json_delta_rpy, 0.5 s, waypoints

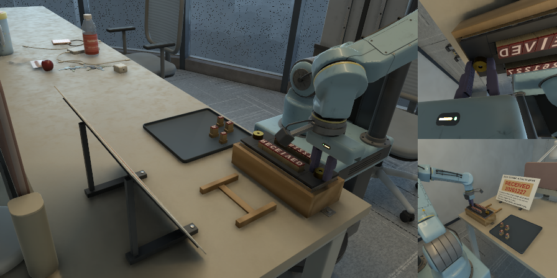R 398 287 832, 0 0 -100, -6 -100 0, 23. Camera 931 608 1211, -54 -69 -49, -80 59 5

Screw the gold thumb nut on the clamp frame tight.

{"arm": {"position": {"x": 0.9, "y": -2.1, "z": -0.9}, "rotation": {"roll": -0.3, "pitch": 0.0, "yaw": -0.5}, "grip": 0.52}}
